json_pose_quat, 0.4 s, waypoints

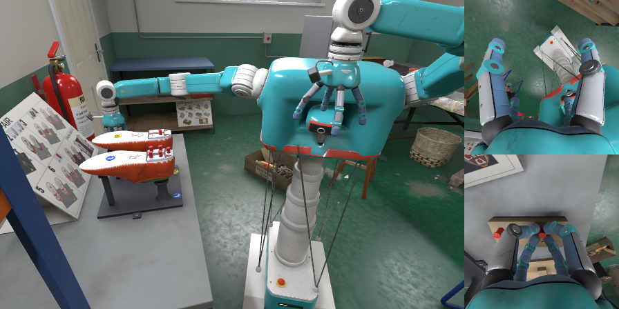R 50 -817 40, 0 1 -100, -85 52 1, 14, tips 0 -13 123, 13 0 123, 0 14 123, -13 0 123. L 350 -56 326, 0 0 -100, 0 -100 0, 126, tips 0 73 123, 73 0 123, 0 -73 123, -73 0 123. Base. Camera 911 -198 535, -85 -12 -51, -16 99 2
{"right": {"position": [0.050, -0.817, 0.040], "rotation": [0.000, 0.489, -0.872, -0.003], "gripper": 0.014, "thumb": [0.000, -0.013, 0.123], "index": [0.013, 0.000, 0.123], "middle": [0.000, 0.014, 0.123], "ring": [-0.013, 0.000, 0.123]}, "left": {"position": [0.350, -0.056, 0.326], "rotation": [0.000, 1.000, 0.000, -0.001], "gripper": 0.126, "thumb": [0.000, 0.073, 0.123], "index": [0.073, 0.000, 0.123], "middle": [0.000, -0.073, 0.123], "ring": [-0.073, 0.000, 0.123]}, "base": [0.000, 0.000, 0.000]}

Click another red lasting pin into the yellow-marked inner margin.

{"right": {"position": [0.049, -0.817, 0.036], "gripper": 0.000, "thumb": [0.000, -0.005, 0.122], "index": [0.005, 0.000, 0.121], "middle": [0.000, 0.008, 0.121], "ring": [-0.005, 0.000, 0.121]}}
